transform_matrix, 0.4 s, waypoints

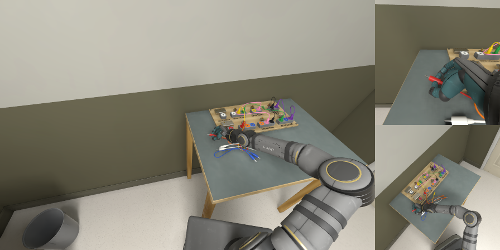R 566 120 33, 1 68 -73, 100 -1 0, 3, tips 15 27 90, 15 48 92, 5 38 53. Base. Camera 20 170 655, 69 10 -71, 15 -99 0
matrix: 0.004 1.000 0.005 0.566 0.732 -0.007 0.682 0.120 0.682 0.001 -0.732 0.033; gripper: 0.003; thumb: 0.015 0.027 0.090; index: 0.015 0.048 0.092; middle: 0.005 0.038 0.053
base: 0.000 0.000 0.000

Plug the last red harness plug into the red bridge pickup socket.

matrix: 0.007 0.999 -0.047 0.569 0.793 0.023 0.609 0.116 0.610 -0.041 -0.792 0.048; gripper: 0.000; thumb: 0.016 0.032 0.089; index: 0.016 0.043 0.089; middle: 0.006 0.038 0.053
